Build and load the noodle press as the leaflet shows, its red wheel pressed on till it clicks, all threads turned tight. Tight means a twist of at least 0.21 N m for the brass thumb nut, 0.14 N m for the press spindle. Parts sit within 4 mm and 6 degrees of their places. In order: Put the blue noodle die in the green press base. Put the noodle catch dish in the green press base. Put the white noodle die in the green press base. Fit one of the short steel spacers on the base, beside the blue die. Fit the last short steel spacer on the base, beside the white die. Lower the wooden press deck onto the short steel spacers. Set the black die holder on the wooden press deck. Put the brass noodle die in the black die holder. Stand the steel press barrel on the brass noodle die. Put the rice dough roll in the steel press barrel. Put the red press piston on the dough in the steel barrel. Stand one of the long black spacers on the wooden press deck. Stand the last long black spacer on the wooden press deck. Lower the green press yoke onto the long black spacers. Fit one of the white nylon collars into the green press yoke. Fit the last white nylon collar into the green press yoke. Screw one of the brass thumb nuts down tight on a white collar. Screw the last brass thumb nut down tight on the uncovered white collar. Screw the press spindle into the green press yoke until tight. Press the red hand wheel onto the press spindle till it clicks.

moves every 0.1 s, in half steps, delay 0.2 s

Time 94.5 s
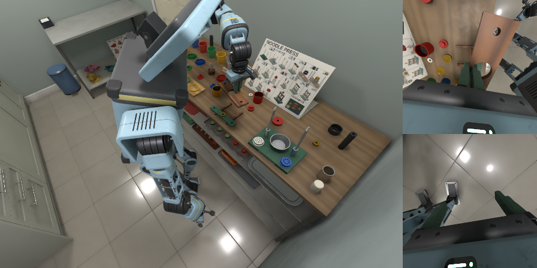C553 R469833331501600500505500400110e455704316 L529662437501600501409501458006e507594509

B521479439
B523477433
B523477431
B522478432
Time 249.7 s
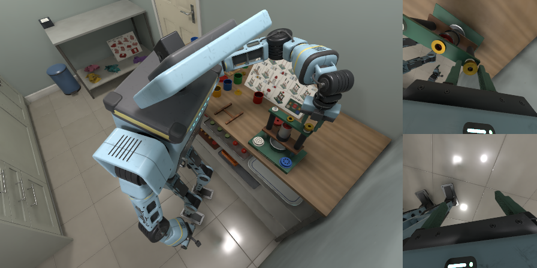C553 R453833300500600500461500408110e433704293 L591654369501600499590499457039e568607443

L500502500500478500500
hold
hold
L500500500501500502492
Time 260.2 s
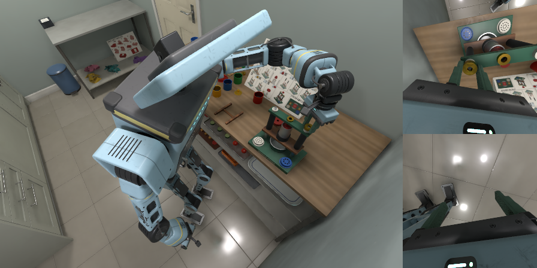C553 R453833300500600500461500408110e433704293 L591654369500600499482501598031e570615442

L501500502500608500500
L501500502502608499500
L501500502502600499500
L501500502500562500500
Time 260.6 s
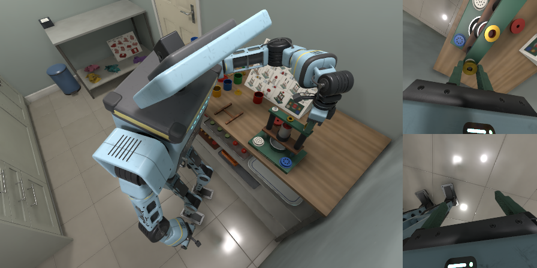C553 R453833300500600500461500408110e433704293 L591654369501600499561500579031e570615443

L500500500500522500500
hold
hold
L501500502500454500510
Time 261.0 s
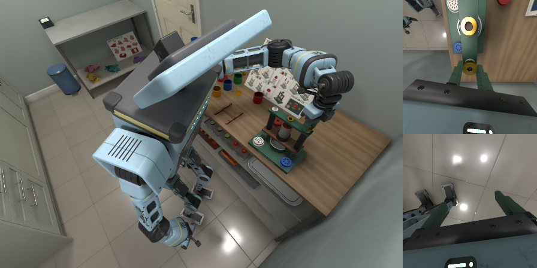C553 R453833300500600500461500408110e433704293 L591654369500600499591500542031e570616442

L501500502500408500507
L500500500500392500500e499490503
L499500498500392500500
L498498501500392500500
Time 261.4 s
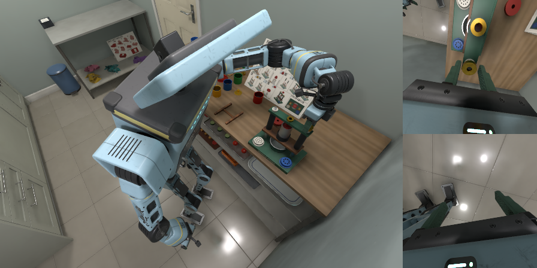C553 R453833300500600500461500408110e433704293 L591654369501600499572500570041e570616443

L500498500500392500500
L500500500498390501500
L500500500498392501500
L500500500500392500500e498490501
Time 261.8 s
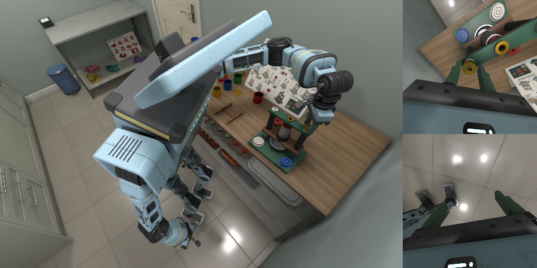C553 R453833300501600500461500408110e432704292 L591654369501600499497501600038e570615443

L500500500500392500500
L500500500498392501500
L500502500498392501500
L500500500500392500500
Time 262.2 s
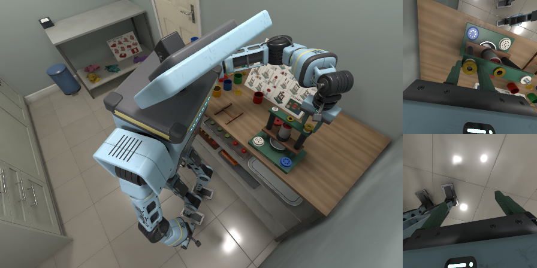C553 R453833300501600500461500408110e433704293 L591654369501600499425502566038e570613443

L500498500501392502500
L500500500501390502500e497486502
L500500500500390500500
L500498500499392498500
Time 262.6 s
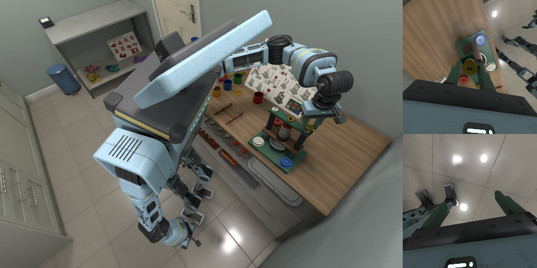C553 R453833300500600500461500408110e433704293 L591654369501600499401501489038e570613443

L500502500500392500500
L500500500498392501500
L500500500498392501500
L500500500500390500500
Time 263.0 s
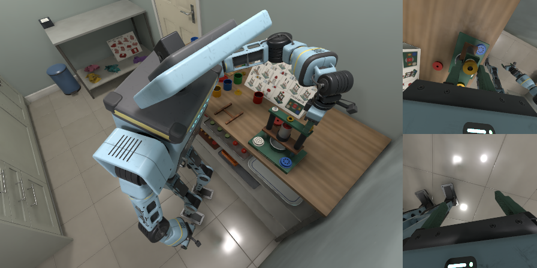C553 R453833300500600500461500408110e433704293 L591654369501600499441500419038e569610443

L500500500500390500500
L500500500500392500500e497486499
L500500500499392503500
L500498500498392501500
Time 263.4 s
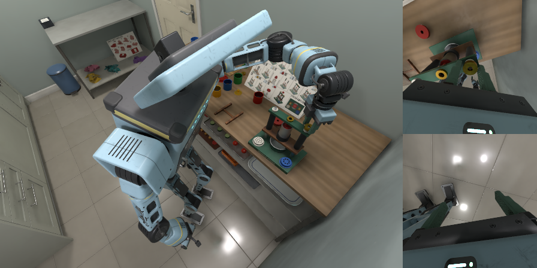C553 R453833300500600500461500408110e433704293 L591654369501600499520499402038e569610443

L500500500500392500500
L500500500500392500500
L500500500501398502500
L500500500501438502500
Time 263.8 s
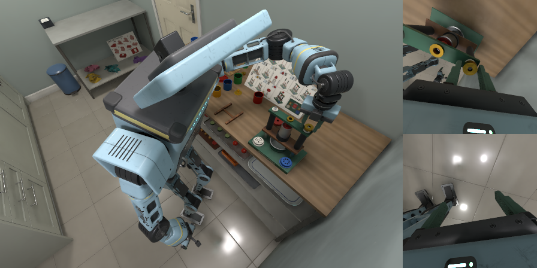C553 R453833300500600500461500408110e433704293 L591654369501600499585498448038e568607444

L500500500500478500500
hold
hold
L500500500500500500492
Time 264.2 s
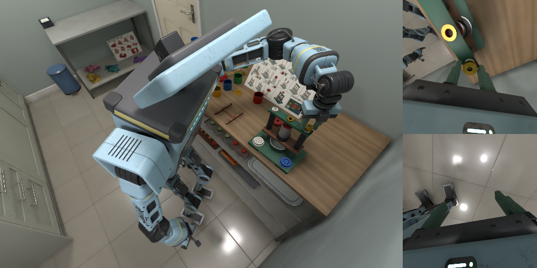C553 R453833300500600500461500408110e433704293 L591654369501600499600499495038e568606443

hold
hold
L500500500500502500492
hold
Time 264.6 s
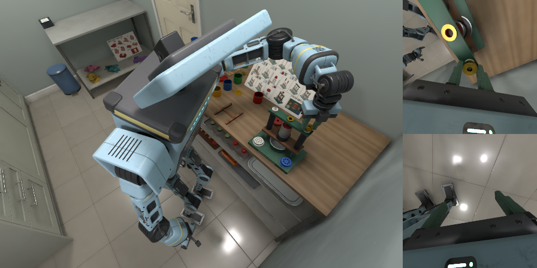C553 R453833300500600500461500408110e433704293 L591654369501600499600499495032e568606443

hold
L500500500500508500500
L500500500500546500500e500498500
L500500500500586500500
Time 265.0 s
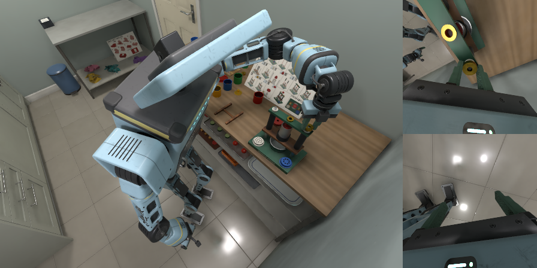C553 R453833300500600500461500408110e433704293 L591654369501600499600499494031e568607443

L500500500500604500500
L500500500500608500500
L498500501500608500500
L498500501500608500500
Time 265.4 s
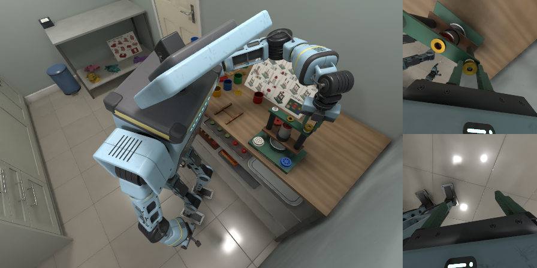C553 R453833300500600500461500408110e433704293 L591654369501600499582499443031e569607443

L498500501499610498500e502504499
L498500501499610498500
L498500501500608500500
L498500501500608500500
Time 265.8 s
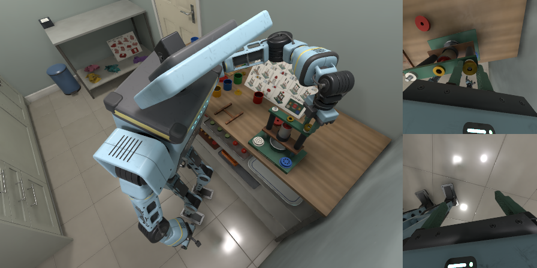C553 R453833300500600500461500408110e433704293 L591654369501600499514499401031e569609443

L498500501500610500500
L498500501500610500500e500502500
L499500503500608500500
L499500503501608497500
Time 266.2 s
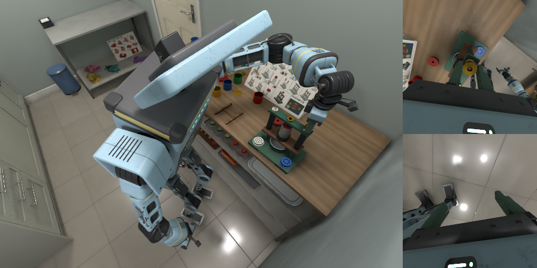C553 R453833300500600500461500408110e433704293 L591654369501600499436500423031e569611443

L499500503501608497500
L499500503502608499500
L499500503502608499500
L499500503500608500500
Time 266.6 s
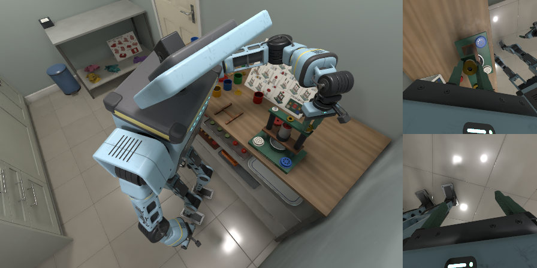C553 R453833300500600500461500408110e433704293 L591654369501600499400501495031e570613443

L499500503500610500500e499500503
L499500503501610497500
L501500502501608497500
L501500502500608500500
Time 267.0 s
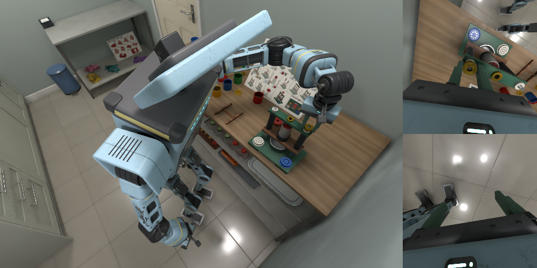C553 R453833300500600500461500408110e433704293 L591654369500600499429501570031e570614443

L501500502500608500500
L501500502500608500500
L501500502500608500500e499500503
L501500502499608498500
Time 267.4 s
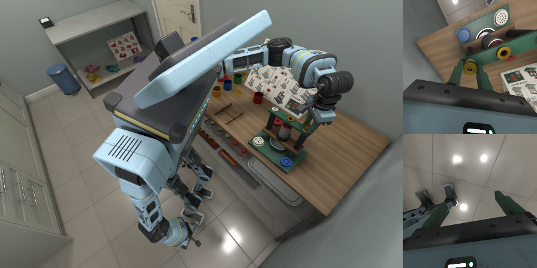C553 R453833300500600500461500408110e433704293 L591654369501600499504501600031e570615443

L501500502499608498500
L501500502500602500500
L500500500502562499500
L500500500502522499500
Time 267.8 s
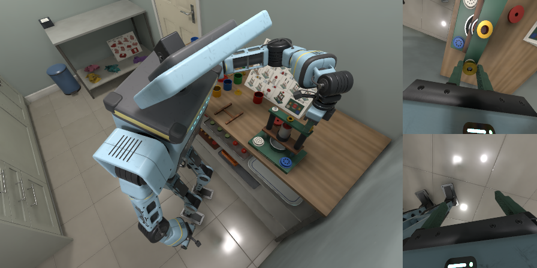C553 R453833300501600500461500408110e433704293 L591655369501600499576500565031e570616443

hold
hold
L500500500500458500510
L500500500500416500507
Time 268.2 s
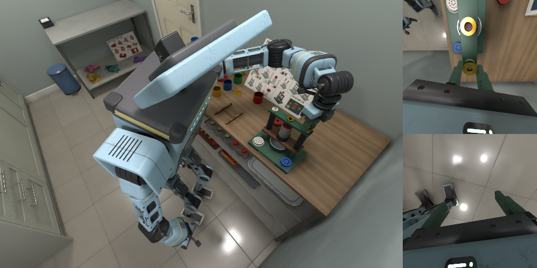C553 R453833300500600500461500408110e433704293 L591655369501600499591500541031e570616443

L500500500500402500500e498490501
L500500500500400500500
L500498500500400500500
L500502500500402500500
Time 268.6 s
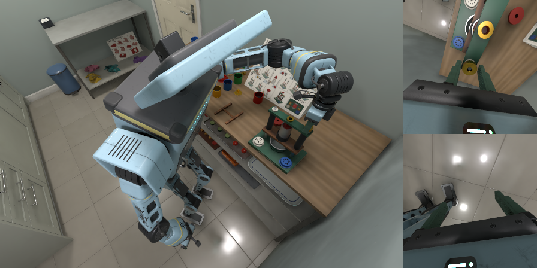C553 R453833300500600500461500408110e433704293 L591655369501600499560500580038e570616443

L500500500498402501500
L500500500498400501500
L500500500500400500500
L500500500500400500500e498490501
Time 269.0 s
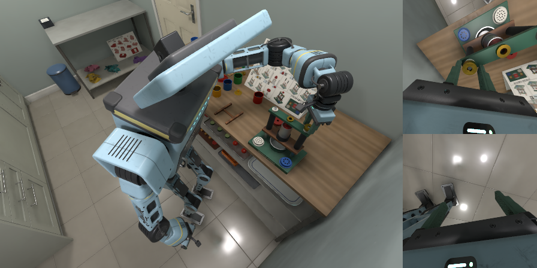C553 R453833300500600500461500408110e433704293 L591655369501600499488501599038e570615443

L500500500498402501500
L500500500498402501500
L500500500501400502500
L500500500500400500500
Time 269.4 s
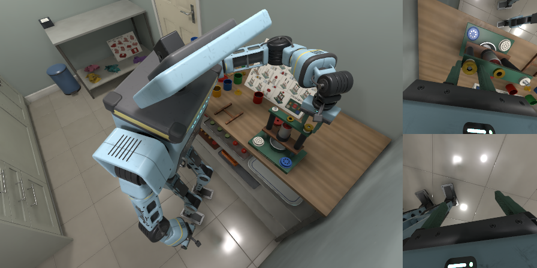C553 R453833300501600500461500408110e433704293 L591654369501600499423502564038e570614443

L500500500500402500500e498488504
L500500500500402500500
L500498500500400500500
L500500500498408501500
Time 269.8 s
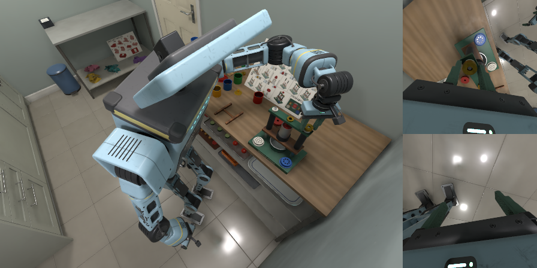C553 R453833300500600500461500408110e433704293 L591655369501600499400501494038e569612443

L500500500500444500500
L500500500500480500500
L500500500
hold
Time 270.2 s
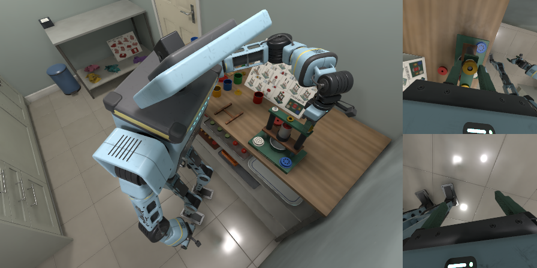C553 R453833300500600500461500408110e433704293 L591655369501600499422500437038e569611443

hold
hold
L502500499500500500492
L502500499500506500500
L502500499500542500500
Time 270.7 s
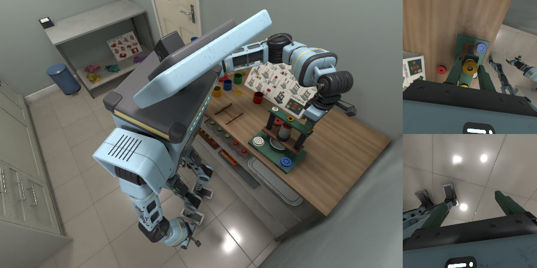C553 R453833300500600500461500408110e433704293 L591655369501600499423500436038e569611443

L500500500500580500492
L500500500502596499500
L500500500502598499500
L500500500500598500500
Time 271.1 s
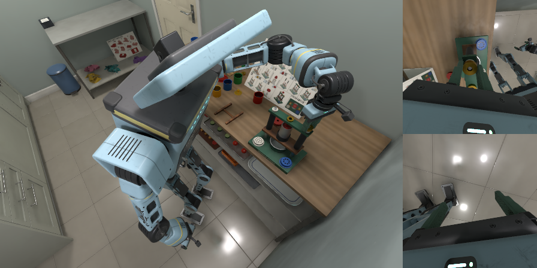C553 R453833300500600500461500408110e433704293 L591655369501600499404500471031e569612443

L500500500499600498500e499498503
L501500502499600498500
L501500502499598498500
L502500499499598498500
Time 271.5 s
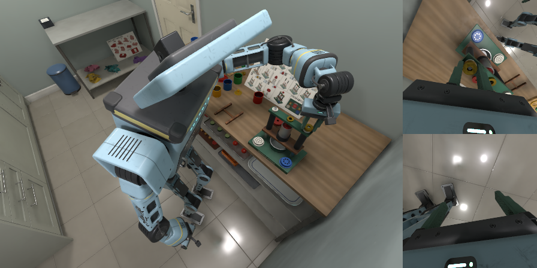C553 R453833300500600500461500408110e433704293 L591655369501600499411501545031e570613443

L502500499499600498500
L502500499499600498500
L503500501499598498500
L501500502499598498500
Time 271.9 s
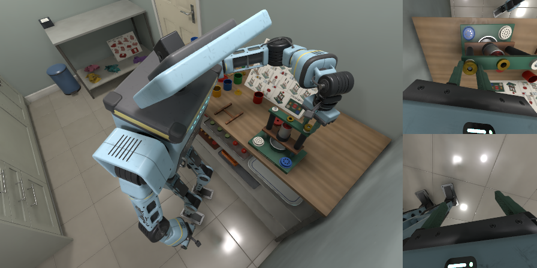C553 R453833300500600500461500408110e433704293 L591655369500600499466501594031e570614442

L503500501499600498500
L502500499499600498500e499498503
L502500499499592498500
L500500500500560500500
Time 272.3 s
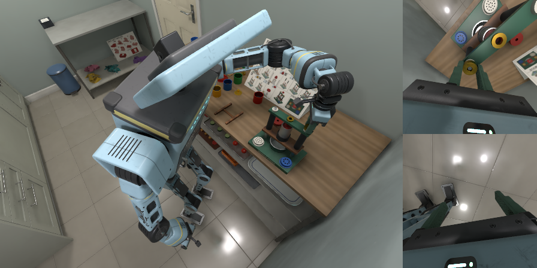C553 R453833300501600500461500408110e433704293 L591655369501600499539500592031e570616442

hold
L501500502500506500500
hold
hold
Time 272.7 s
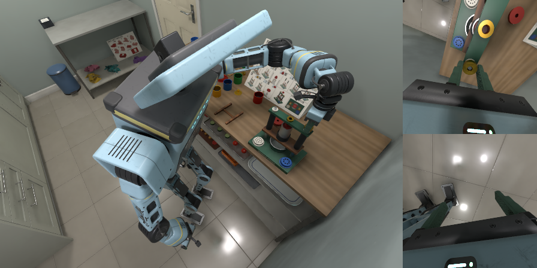C553 R453833300500600500461500408110e433704293 L591655369501600499567500574031e570616442

L501500502500502500517
hold
hold
hold
L500496500
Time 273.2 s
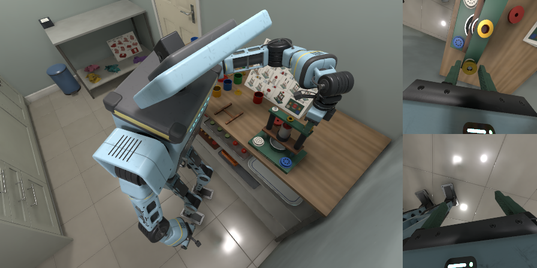C553 R453833300500600500461500408110e433704293 L591655369501600499568500573048e570616442

L506476513500498500500
L513456530500494500500
L526456555500488500500
L536468577500484500500
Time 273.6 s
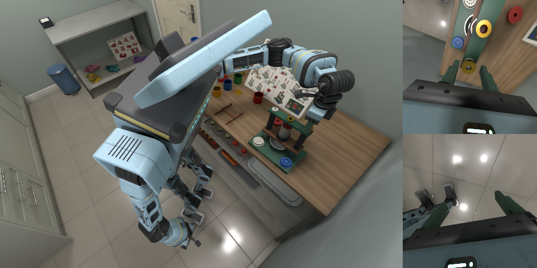C553 R453833300500600500461500408110e433704293 L592653370501600499568500573048e570615443

L540484582500482500500
L536498577500480500500
L524516549500484500500
L510528522500488500500
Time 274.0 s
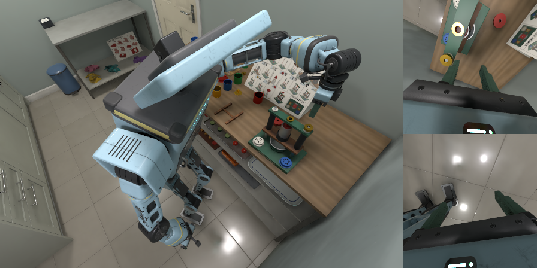C553 R453833300500600500461500408110e433704293 L599645385501600499559500581048e568613453

L503522505
hold
hold
hold
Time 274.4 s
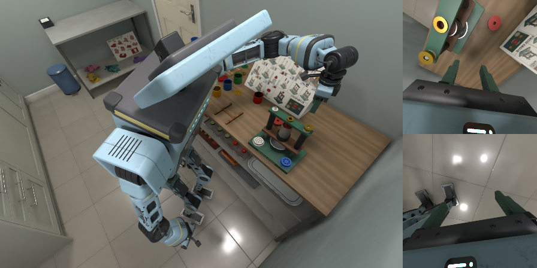C553 R453833300500600500461500408110e433704293 L602650392501600499551501586048e567615459

B499501503
L500500500 B497503513
B494506528
B491508542
B488510553
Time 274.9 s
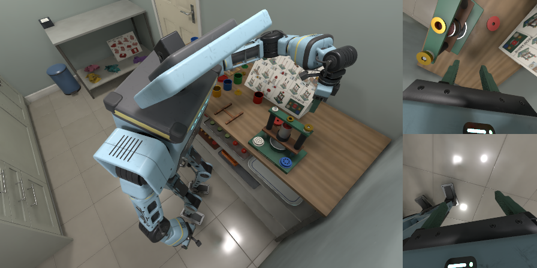C553 R454833300500600500463500407110e434704293 L602650395501600499550500586048e565615461

B486512561
B484514568
B483514572
B483514572
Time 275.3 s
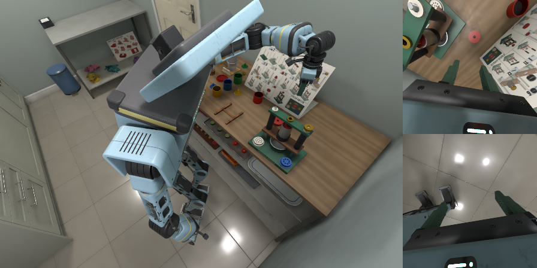C553 R463833307500600500477500403110e445704297 L595650423501600499536500593048e548615483

B484514569
B486513563
B488510555
B490508544
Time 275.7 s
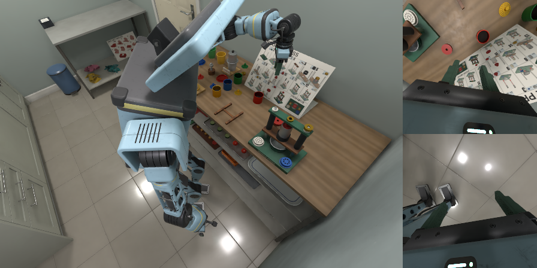C553 R474833320500600500499500400110e458704305 L577649462501600499515501599048e519615510

L501500497 B493506531
B496504517
hold
hold
